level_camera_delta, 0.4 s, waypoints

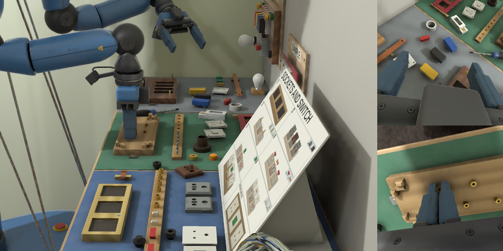R -136 481 1295, 0 100 0, 1 0 100, 7. L -2 358 1722, 44 57 -69, -84 0 -53, 94. Base. Camera 510, 0 34 94, 100 -1 0

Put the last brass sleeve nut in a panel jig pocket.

R500499500500500500515 L500500500500500500500 B500500500
